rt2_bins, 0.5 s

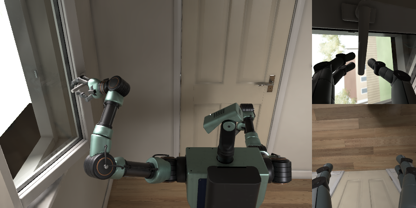R 657 -236 887, 0 0 -100, 0 100 0, 126, tips 0 -75 146, 12 74 147, -12 74 147. L 250 637 1465, 41 87 -26, -10 -24 -97, 24, tips 0 16 143, 12 -26 146, -12 -26 146. Camera -890 226 2039, 87 5 -49, 4 -100 -3

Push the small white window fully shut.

0 128 128 128 128 128 128 0 128 128 128 128 128 128 128 128 128 121 111 137 129 128 128 219 128 123 128 128 128 128 128 128 128
